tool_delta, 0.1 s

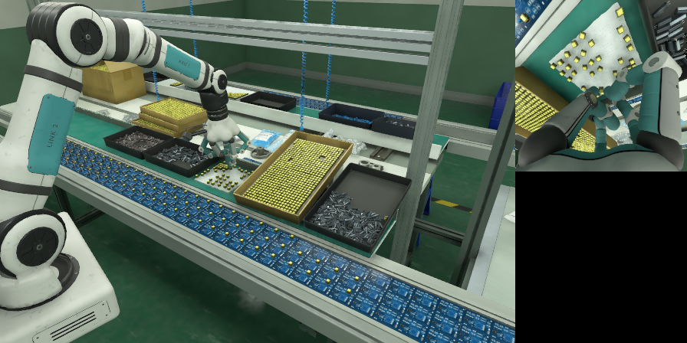R -102 515 987, 11 99 4, 56 -10 82, 29, tips 0 28 100, 26 -9 109, 7 10 147, -16 21 108, -11 -3 146. Base. Camera 565, -1 49 87, 100 2 0

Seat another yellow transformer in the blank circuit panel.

R495495493500500495499t500499500i500500500m500499500r500500500l500500500 B500500500
